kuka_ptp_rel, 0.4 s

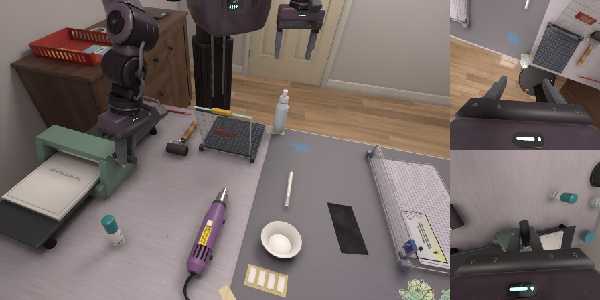R joints -39 131 7 90 -51 16 77, 496 -530 130, 10 -24 -97, 64 -73 24, 19. L joints 132 6 -113 94 -69 40 147, 448 -24 271, 0 0 -100, -50 -87 0, 77. Torso joints 689. Camera 995 -543 564, -64 36 -67, 47 88 2

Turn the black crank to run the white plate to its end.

R: PTP_REL {A1 3.44, A2 -3.14, A3 -0.72, A4 11.73, A5 -1.08, A6 -7.65, A7 5.78}
R: GRIP(15.9)
L: PTP_REL {A1 -0.12, A2 -0.43, A3 -0.20, A4 -0.62, A5 -0.01, A6 0.19, A7 -0.25}
